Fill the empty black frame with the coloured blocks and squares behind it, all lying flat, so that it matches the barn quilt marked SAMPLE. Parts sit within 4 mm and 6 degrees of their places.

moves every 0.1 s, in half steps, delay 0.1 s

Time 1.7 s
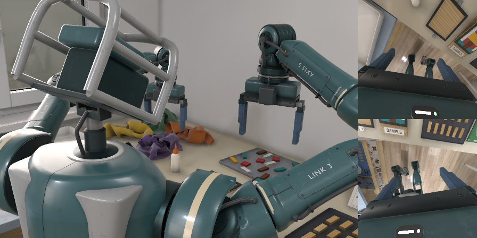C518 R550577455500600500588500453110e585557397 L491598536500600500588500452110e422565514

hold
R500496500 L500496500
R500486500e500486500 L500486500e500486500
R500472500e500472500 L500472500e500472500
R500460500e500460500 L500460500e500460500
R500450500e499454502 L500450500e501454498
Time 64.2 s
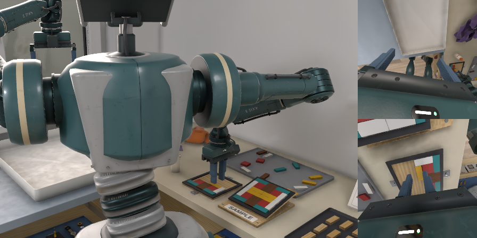C518 R535646544500600500427500432028e596559512 L399563567500600500596500530110e367529501

R580488546500488500500e518500450
R591492546500486500500e516504449
R596494542500486500500e511504453
R599496535500486500500e509500460
R599500527501486498500e508502462
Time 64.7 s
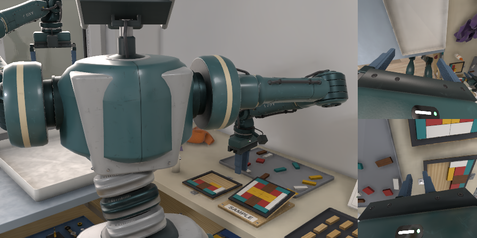C518 R559644556499600500435500424028e600559499 L399563567500600500596500529110e368529501

R601502520501486498500
R602502511500484500500
R604502500500484500500
R604502493501486498500
R604504486501486498500e503506466
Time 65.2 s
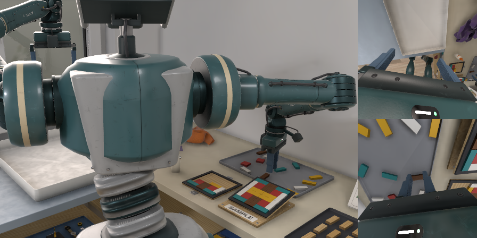C518 R587645558500600500446500416028e602559490 L399563567500600500596500530110e368529501

R604506479500484500500e503508466
R598510473500486500500e502504468
R583512470501488498500e501502479
R560514477499492497500e500498488
R540512485498494499500e499502497
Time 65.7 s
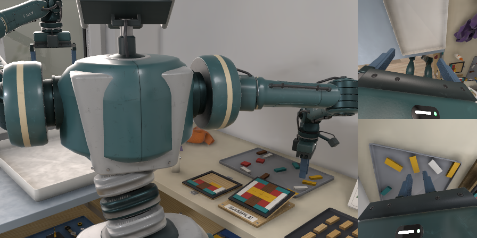C518 R610647552500600500456500410028e602560483 L399563567500600500596500530110e368530501

R519508493500498500500
hold
hold
R500500500
hold
hold
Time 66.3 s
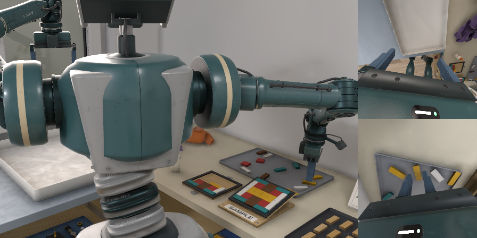C518 R613648551500600500457500410028e602560483 L399563567500600500596500530110e368529501

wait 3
R498510499
R498520499
R500518500
R500512500
hold
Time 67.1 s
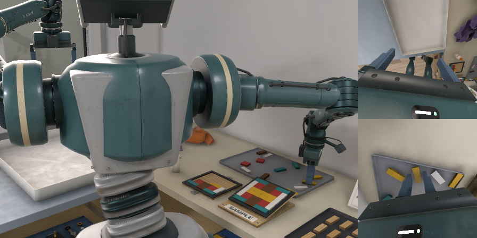C518 R612651551500600500457500410028e602560485 L399563567500600500596500530110e368529501

hold
R500500500500500500485
hold
hold
hold
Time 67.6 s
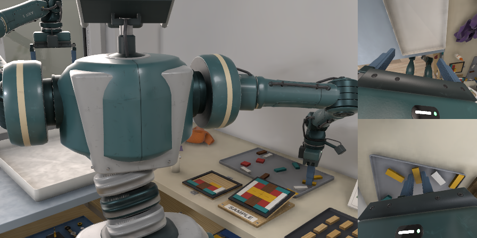C518 R612652551500600500457500410016e602560485 L399563567500600500596500530110e368529501

R500498500
R500488500
R497478501
R477474507500502500500
R454474513500506500500
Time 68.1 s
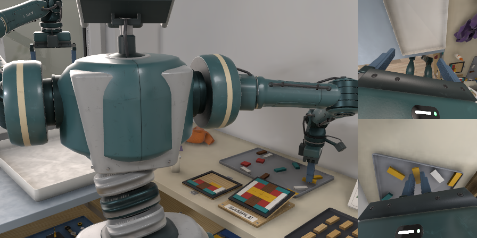C518 R610648551500600500456500410016e602560483 L399563567500600500596500530110e368529501

R427480518500510500500
R409486520500512500500e499502516
R396490521500512500500e499502523
R391492518499514502500e497502534
R390496513499514502500e497500538
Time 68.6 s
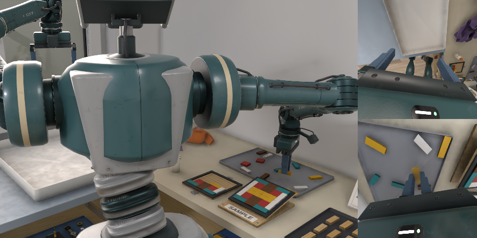C518 R586644556500600500447500415016e602559488 L399563567500600500596500530110e368529501

R389498510500514500500e494500546
R388500504500514500500e492500550
R388500500499514502500
R391500497499514502500
R388502493500516500500
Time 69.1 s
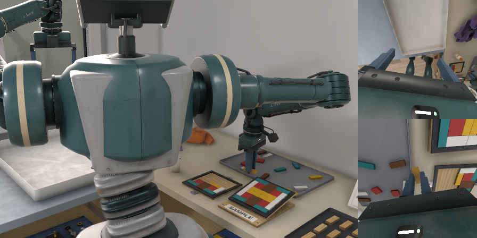C518 R556644557500600500437500423016e600559502 L399563567500600500596500530110e368529501

R389504488500516500500
R391506485500514500500
R399508483500512500500
R414512483500512500500
R438514486501510503500e470502550
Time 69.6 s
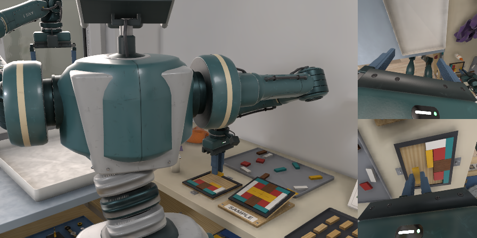C518 R529646552501600500428501431016e591560522 L399563567500600500596500530110e368529501

R460512489
R480506494500502500500
hold
hold
hold
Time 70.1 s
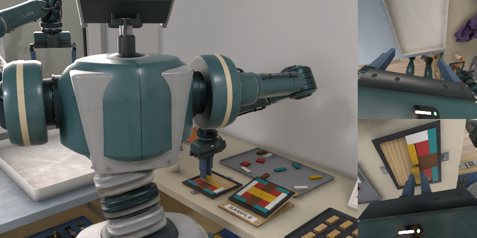C518 R523648551500600500426500433016e588560527 L399563567500600500596500530110e368529501

hold
R500512500500502500500
R501522498
R500518496
R500506493
R500502493
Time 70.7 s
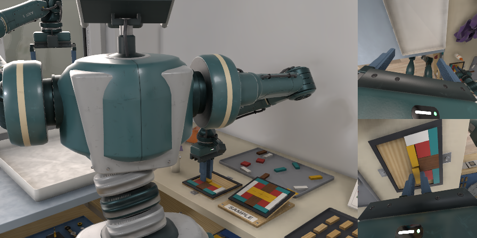C518 R524651550500600500425500434016e587561528 L399563567500600500596500530110e368529501

R500502496500500500510
R501502498500500500506
hold
hold
R500500500
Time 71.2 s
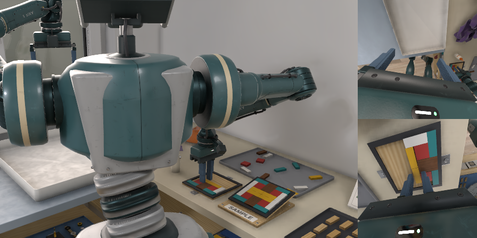C518 R524651549500600500425500434022e587561527 L399563567500600500596500530110e368529501

R500492500
R503480499
R521460497500492500500
R544444495499484502500
R572446491500474500500
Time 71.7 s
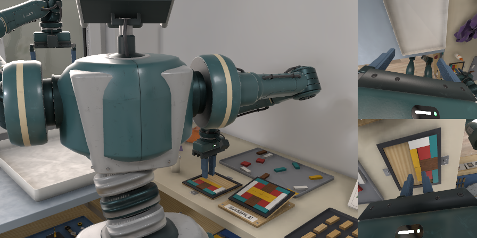C518 R528643549500600500429500430022e592559520 L399563567500600500596500530110e368529501

R590456489500468500500
R601470486500464500500
R608480486500462500500e530508379
R611488486500460500500e518510390
R610492487500460500500e509510401
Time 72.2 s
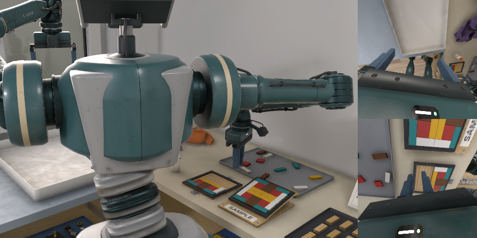C518 R555635546499600500455500410022e602560489 L399563567500600500596500530110e368530501

R610498487498460499500e503506417
R608504486500460500500
R611512486501460498500
R611518486501460498500
R599530490500464500500e497500479
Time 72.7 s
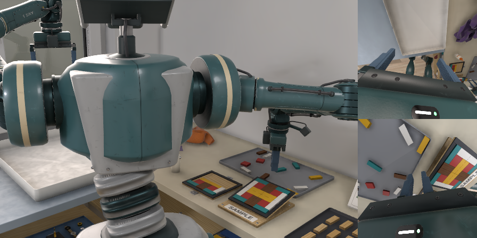C518 R585637542500600500490500400022e602559471 L399563567500600500596500530110e368529501

R585544490500468500500e498508492
R564552493501476498500
R542548494499484497500
R520530498
hold
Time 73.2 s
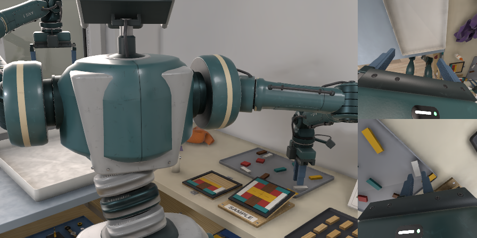C518 R600648541500600500509500400022e602560472 L399563567500600500596500530110e368530501

hold
hold
hold
R500510500
R500520500
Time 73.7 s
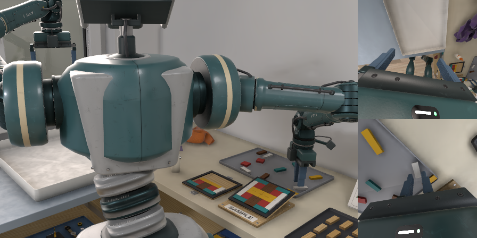C518 R600649541500600500509500400022e602560473 L399563567500600500596500530110e368529501

R500518500
R498512499
hold
R500502500
hold
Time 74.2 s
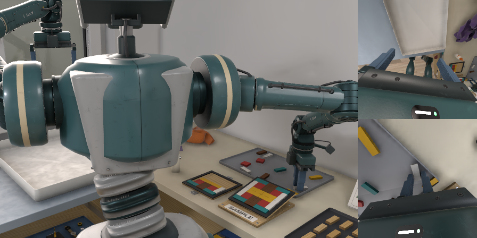C518 R600652541500600500509500400022e602560474 L399563567500600500596500530110e368529501

R500500500502500501491
hold
R500500500500500500500
hold
R500494500
R500482500
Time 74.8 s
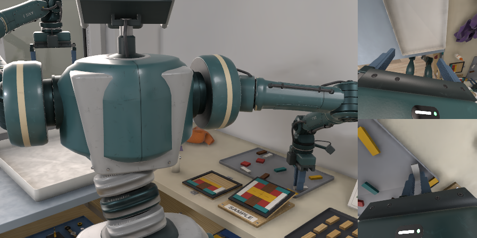C518 R600652541500600500509500400016e602560474 L399563567500600500596500530110e368530501

R489474510500498500500
R469474523500492500500e501502510
R445478538500488500500e502506530
R427482548500484500500e503500552
R412488553500480500500e501498565
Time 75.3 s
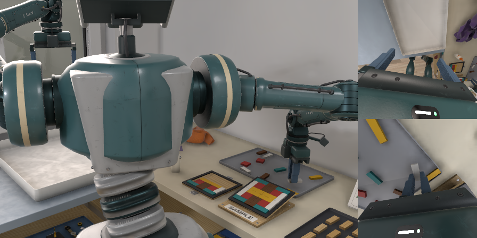C518 R592646547500600500515500401016e602560479 L399563567500600500596500530110e368530501

R402492549500476500500e497502576
R397494543500476500500
R396496536500478500500
R395498528499478502500
R393500519499476502500
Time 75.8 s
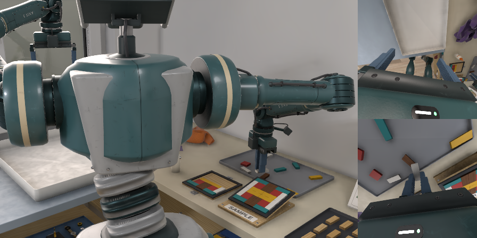C518 R565644558500600500535500406016e600559500 L399563567500600500596500530110e368529501

R391500511500476500500
R392500502502476501500
R390502494502476501500
R390504487500478500500e459496583
R393508482500478500500
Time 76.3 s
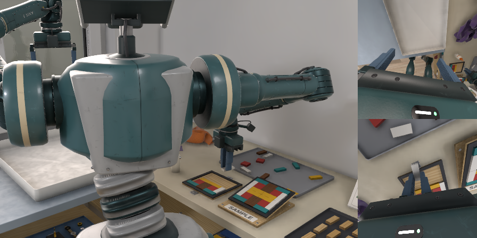C518 R535644558500600500555500417016e591559521 L399563567500600500596500530110e368529501

R404510476500480500500
R423514475499484502500
R447514483499490502500
R469510490502494501500
hold
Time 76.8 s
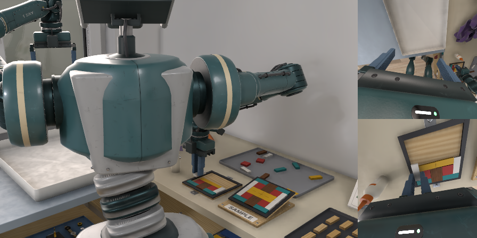C518 R515648553500600500566500425016e581560535 L399563567500600500596500530110e368529501

hold
R500500500
hold
R500506500
R502514501
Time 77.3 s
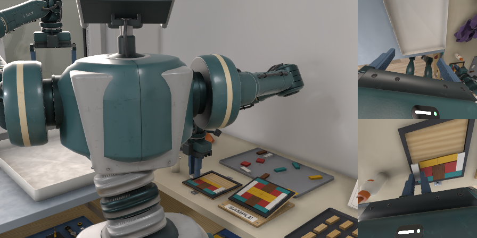C518 R514648553500600501567501426016e581561535 L399563567500600500596500530110e368529501

R503516499
R505510496
R503506495
R500504496
R498504496
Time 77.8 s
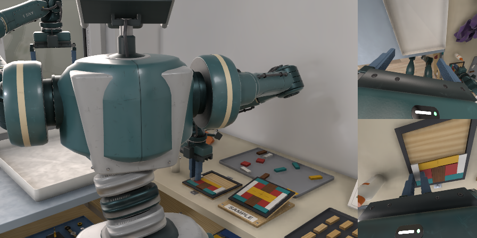C518 R515651552500600501567501426016e581562535 L399563567500600500596500530110e368529501

hold
R497502498498500499506
hold
hold
hold
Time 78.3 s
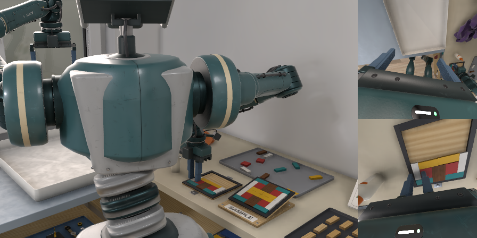C518 R514651552500600500567500426022e580562536 L399563567500600500596500530110e368529501

R501496498
R501486498
R509478508502502501506
R525476521
R545478533
R561484546
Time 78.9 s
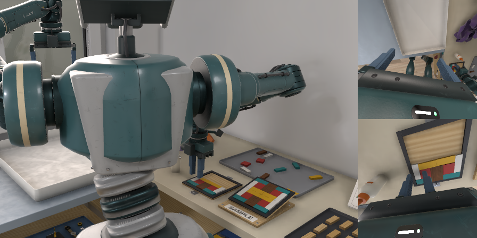C518 R518647554500600501566500425028e584560531 L399563567500600500596500530110e368529501

R572490555e528486468
R580494561
R582496562500498500500
R583500563
R583500563
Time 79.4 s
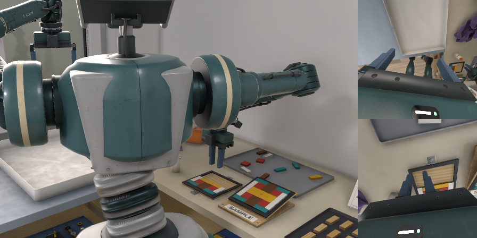C518 R538644570500600500567500426028e590558523 L399563567500600500596500530110e368529501

R583500563
R583500563
R583502563
R582502564500500500500
R582502564
